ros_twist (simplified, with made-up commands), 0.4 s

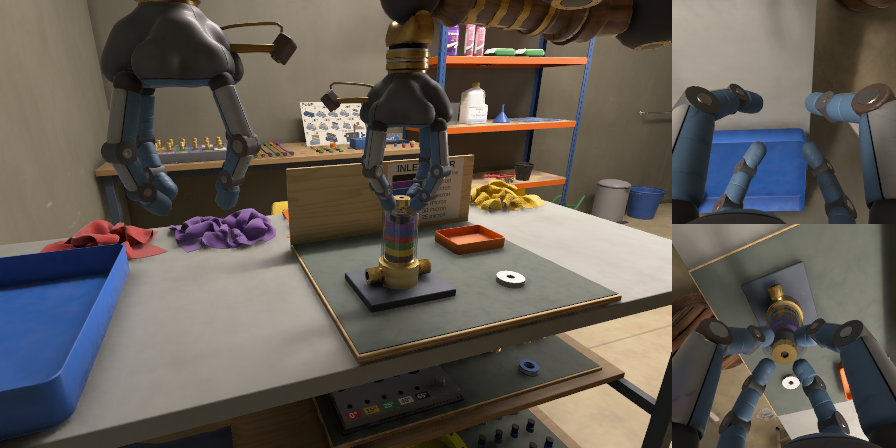R 645 43 174, 0 1 -100, 20 -98 -1, 38, tips 0 -29 179, 29 0 179, 0 29 178, -28 0 179. L 641 351 230, 0 0 -100, -87 -49 0, 70, tips 0 45 178, 44 0 179, 0 -45 179, -45 0 179. Camera 202 439 331, 80 -50 -33, -53 -85 -2

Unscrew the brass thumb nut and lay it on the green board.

right_twist: {linear: {x: 0.001, y: 0.000, z: 0.000}, angular: {x: -0.02, y: 0.00, z: 0.08}}
right_gripper: {position: 0.033}
right_thumb: {thumb_x: 0.000, thumb_y: 0.013, thumb_z: 0.000}
right_index: {index_x: -0.013, index_y: 0.000, index_z: 0.001}
right_middle: {middle_x: 0.000, middle_y: -0.009, middle_z: 0.000}
right_ring: {ring_x: 0.013, ring_y: 0.000, ring_z: 0.000}
left_twist: {linear: {x: 0.000, y: 0.000, z: 0.000}, angular: {x: 0.00, y: 0.00, z: 0.00}}
left_gripper: {position: 0.070}
left_thumb: {thumb_x: 0.000, thumb_y: 0.000, thumb_z: 0.000}
left_index: {index_x: 0.000, index_y: 0.000, index_z: 0.000}
left_middle: {middle_x: 0.000, middle_y: 0.000, middle_z: 0.000}
left_ring: {ring_x: 0.000, ring_y: 0.000, ring_z: 0.000}
